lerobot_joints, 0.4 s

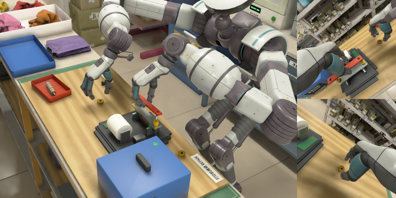R joints 140 46 -99 116 63 -77 77, 752 -113 919, -1 -1 -100, 100 -3 -1, 50, tips 22 23 154, 30 93 155, 6 93 154. L joints 126 53 -69 125 70 -90 60, 674 139 1007, -2 0 -100, -99 15 2, 15, tips 24 -39 156, 29 -76 156, 4 -72 154. Torso joints 277. Base. Camera 1303 1100 1815, -46 -68 -57, -84 54 3
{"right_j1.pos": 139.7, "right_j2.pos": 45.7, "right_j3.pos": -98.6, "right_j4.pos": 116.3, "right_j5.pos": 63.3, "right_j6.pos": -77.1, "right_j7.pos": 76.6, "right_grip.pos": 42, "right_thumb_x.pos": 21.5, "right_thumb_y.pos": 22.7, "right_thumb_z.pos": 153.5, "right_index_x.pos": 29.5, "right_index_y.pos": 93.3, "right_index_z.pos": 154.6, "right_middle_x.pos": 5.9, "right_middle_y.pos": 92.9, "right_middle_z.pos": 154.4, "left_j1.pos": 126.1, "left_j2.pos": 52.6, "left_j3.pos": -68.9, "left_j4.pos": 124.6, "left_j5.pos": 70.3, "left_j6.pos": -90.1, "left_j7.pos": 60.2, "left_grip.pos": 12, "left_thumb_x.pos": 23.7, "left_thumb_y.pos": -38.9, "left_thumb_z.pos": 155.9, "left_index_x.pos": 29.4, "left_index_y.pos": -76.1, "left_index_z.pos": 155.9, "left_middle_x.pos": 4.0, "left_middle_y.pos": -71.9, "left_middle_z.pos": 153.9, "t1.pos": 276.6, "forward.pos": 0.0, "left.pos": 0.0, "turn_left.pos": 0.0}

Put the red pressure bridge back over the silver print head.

{"right_j1.pos": 139.7, "right_j2.pos": 45.8, "right_j3.pos": -98.6, "right_j4.pos": 116.4, "right_j5.pos": 63.3, "right_j6.pos": -77.0, "right_j7.pos": 76.6, "right_grip.pos": 42, "right_thumb_x.pos": 21.5, "right_thumb_y.pos": 22.9, "right_thumb_z.pos": 153.5, "right_index_x.pos": 29.5, "right_index_y.pos": 93.4, "right_index_z.pos": 154.6, "right_middle_x.pos": 5.9, "right_middle_y.pos": 92.8, "right_middle_z.pos": 154.4, "left_j1.pos": 125.7, "left_j2.pos": 52.0, "left_j3.pos": -69.1, "left_j4.pos": 124.8, "left_j5.pos": 69.5, "left_j6.pos": -89.9, "left_j7.pos": 60.9, "left_grip.pos": 0, "left_thumb_x.pos": 22.2, "left_thumb_y.pos": -78.4, "left_thumb_z.pos": 140.8, "left_index_x.pos": 29.6, "left_index_y.pos": -59.5, "left_index_z.pos": 150.5, "left_middle_x.pos": 7.0, "left_middle_y.pos": -51.6, "left_middle_z.pos": 142.5, "t1.pos": 276.6, "forward.pos": 0.0, "left.pos": 0.0, "turn_left.pos": 0.0}
